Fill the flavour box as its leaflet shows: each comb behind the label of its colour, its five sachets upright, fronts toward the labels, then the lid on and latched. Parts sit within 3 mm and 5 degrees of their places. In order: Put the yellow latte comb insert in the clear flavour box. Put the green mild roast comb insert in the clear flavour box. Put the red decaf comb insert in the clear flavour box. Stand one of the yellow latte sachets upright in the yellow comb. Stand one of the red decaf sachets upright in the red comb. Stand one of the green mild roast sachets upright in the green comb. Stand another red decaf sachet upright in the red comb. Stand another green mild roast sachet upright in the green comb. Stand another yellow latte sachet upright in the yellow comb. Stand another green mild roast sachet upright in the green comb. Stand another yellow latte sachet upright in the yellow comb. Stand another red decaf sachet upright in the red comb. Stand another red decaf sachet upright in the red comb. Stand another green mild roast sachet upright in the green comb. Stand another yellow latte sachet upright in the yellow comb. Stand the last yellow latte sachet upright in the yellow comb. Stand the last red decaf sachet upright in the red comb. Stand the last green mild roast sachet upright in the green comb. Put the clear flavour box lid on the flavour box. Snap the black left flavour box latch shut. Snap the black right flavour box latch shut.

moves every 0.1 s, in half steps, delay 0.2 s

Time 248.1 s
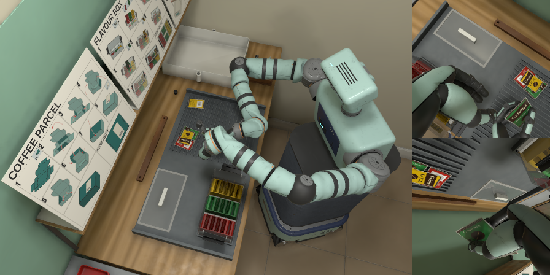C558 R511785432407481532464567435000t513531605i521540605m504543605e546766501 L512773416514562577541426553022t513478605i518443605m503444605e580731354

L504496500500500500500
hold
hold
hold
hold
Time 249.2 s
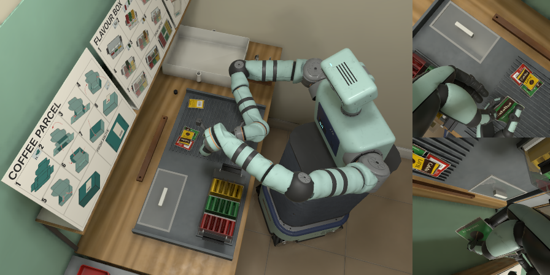C558 R511784431407478530463568437000t514531605i522540605m503543605e546766501 L512773417514562577540425553022t513478605i518443605m503444605e580731354

L507518525t500495500i500505500m500505500
R504496499 L510512520t500495500i500505500m500505500
L506506511t500496500i500505500m500505500
Lt500495500i500505500m500505500
L504498500t500495500i500505500m500505500
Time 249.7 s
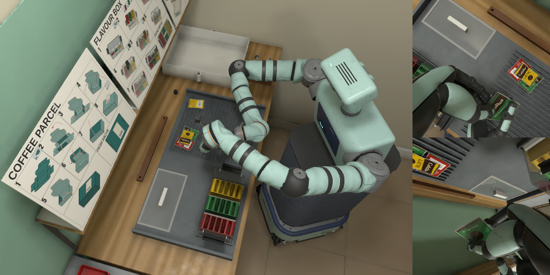C558 R511784431407478530463568437000t514531605i522540605m503543605e546766501 L513777422517562576540425552008t513471605i517450605m503450605e578734359

Rt503519492i494488494m501492496 Lt500500499i500505500m500505500
Lt500498499i500503500m501500500
Lt500494498i500503499m501500499
Ri497489495 Lt501489497i500504498m500500499
Rt503514495i499492497m502493496 Lt501490497i500503498m500502499
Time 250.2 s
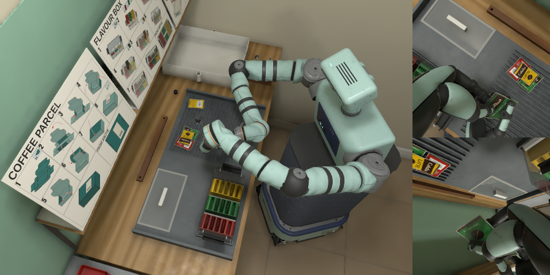C558 R511784431407478530463568437000t514531604i518541605m502542605e546766501 L513778422517562576540425552001t512469605i518456606m503455605e578734359

Rt501505499i499497499m501498499 L502496499i500504498m500503499
R503494501t500499500i498500500m500501500
Rt500499500i499501500
R502494499t500498499i500503500m500501499 L504494499
R504494499i500503500m500502499
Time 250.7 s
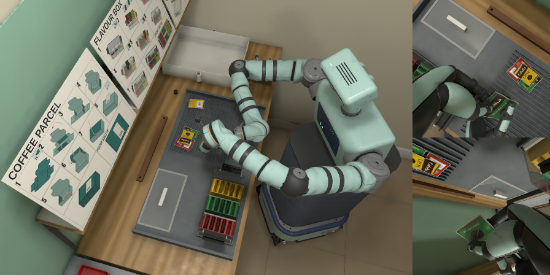C558 R511784431407478530463568437001t513529605i519542605m502544606e546766501 L513778422517562576540425552000t513467604i518455605m504455605e578734359

R504494500t500495500i501510501m499508500 L502494499
R504498505t500489500i500518500m500513500 L502488495
R505504513t500484500i500522498m500516500 L501480487
R511516528t500483500i499518499m501517500 L496468467
R514528542496502495500t499482500i499519500m502518500 L494462449497506503500
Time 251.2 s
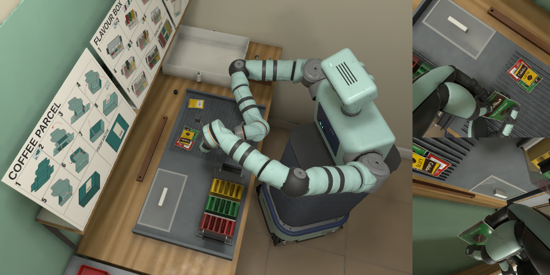C558 R511784432407478530463568437018t513522605i519551606m501553605e546766501 L513776421517562576540425552000t513467604i518455605m504454605e578733359

R507530557483510478500t499489500m502514501e513502551 L498472437490522514500
R494526570470518460500t500495500m501508500e517486568 L504486430484538525500
R488524577465520451500e523476579 L510496430481548530500
R484522578463522448500m500501500e531470582 L511500432480550533500
R482522577461522448500e537468582 L512504434480550533500
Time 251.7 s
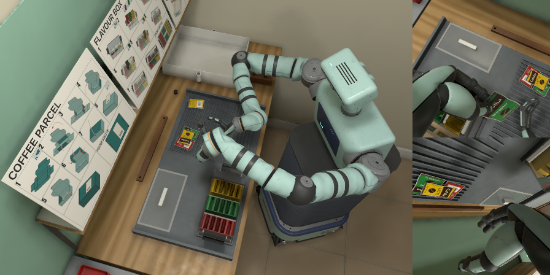C558 R511793449409508541473563427057t513504605i518574605m503574605e551765519 L512770404524573564564438546000t513467604i518455605m504454605e582732348

R481522580461522448500 L512506436480550533500
R481522580463522448500 L513512438480550533500t501493498i499505498m500504498
R479520581461522448500 L511512438480552533500
R479522581461522448500 L512520440480552533500
R480524582461522448500 L513530444480550533500
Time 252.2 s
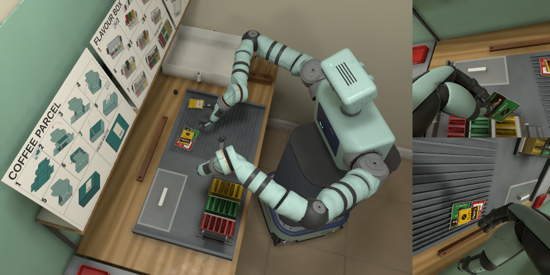C558 R507801469433559545483547413057t513504605i518574605m503574605e560758536 L514774387523589540592468520000t513467604i518455605m503455605e588736335

R478524583461522448500 L513538448482548532500e531538456
R478526583461522448500 L511546455483544528500
R479528581462520450500 L508554471488528519500
R479534576465518453500 L504562488495512508500
R486548554475514467500 L503564497
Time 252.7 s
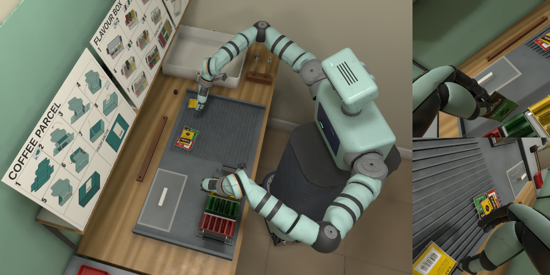C558 R502810492480595525480521404057t513504605i518574605m503574605e571754547 L516784372507598516598496480000t513467604i518455605m503455605e598745321

R494558530487508481500 L502558499
R500536511495504491500 L504534499
R504508500
L504496499
hold
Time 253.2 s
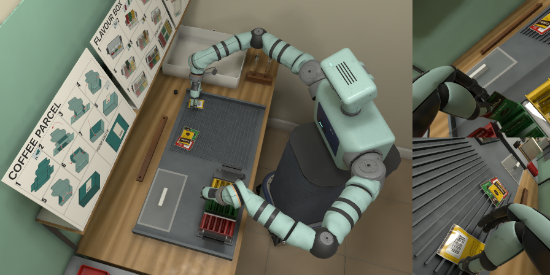C558 R500822502503600509475510404057t513504605i518574605m503574605e569762546 L516799371506599515597497477000t513467604i518455605m503455605e599754319

hold
hold
R501496497
L502496499
hold
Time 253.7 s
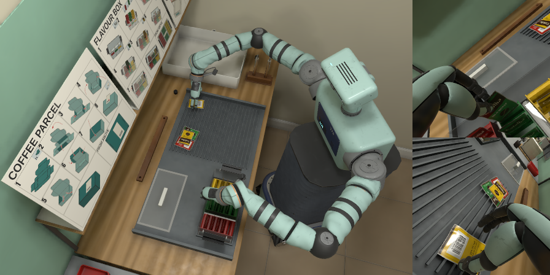C558 R500822501503600510475510404057t513504605i518574605m503574605e569762546 L516798371506599515597497477000t513467604i518455605m503455605e599754319

hold
R501508497 L505504496506504504500
R502518499499500503500 L506512493511508507500
R504518499 L504516494508506505500
R504514499 L504514499
R504512505 L504508499498500501500
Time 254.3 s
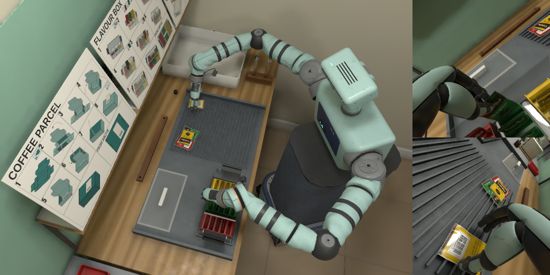C558 R500825501502600509475509404057t513504605i518574605m503574605e569764546 L516800371504598519597501474000t513467604i518455605m503455605e601757317

R504510511 L502502499494500502500
L502498499
hold
hold
hold
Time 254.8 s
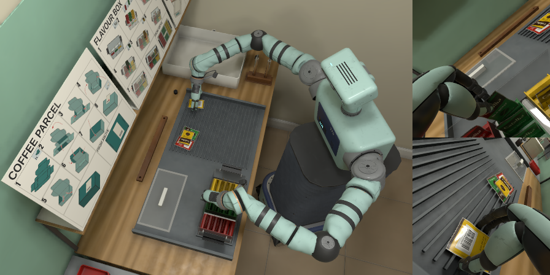C558 R500828503502600509475509404057t513504605i518574605m503574605e570765546 L516802371502598517596502474000t513467604i518455605m503455605e601758317

Rm501500500
R504496500 L504496500
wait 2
Rm501499499
hold
Rt500502500i500497500m500497500
R503496497502500499500t500508500i500492500m500492500 L504498499497498499500
R502496493t500511500i500488500m500488500 L503500497497498497500
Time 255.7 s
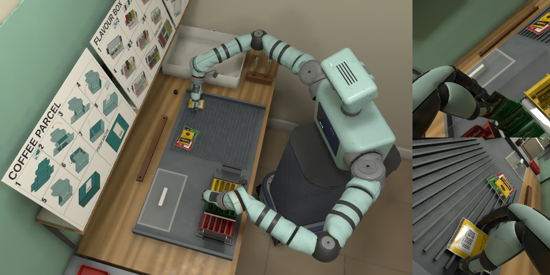C558 R500828503502600509475509404057t513504605i518574605m504575605e570765546 L516802371502598517596502474000t513467604i518455605m503455605e601758317

R501496491502500499500t500511500i500489500m500488500 L502504499497500499500
R502496493t500505500i500495500m500495500 L503506503496500501500
R502496493502500499500t500503500i500497500m500495500 L505506507492500501500
R502496493504500499500t500503500 L505506509488500502500
R502496493504498499500t500501500i500498500m500499500 L504506511484500504500
